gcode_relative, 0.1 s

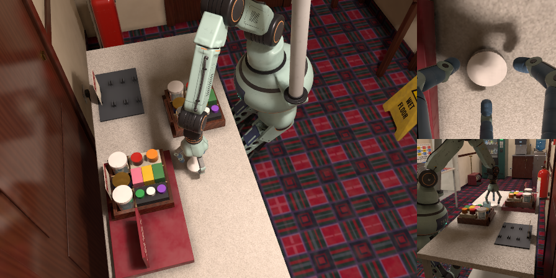R 317 347 42, 1 0 -100, -95 30 -1, 78, tips 0 -47 147, 41 24 147, -40 23 146. Base. Camera 432 1053 1260, -13 -54 -83, -97 23 0

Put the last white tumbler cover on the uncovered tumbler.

G91 G1 X0.0 Y0.1 Z-5.9 A0.0 B0.0 C0.0 S78.1
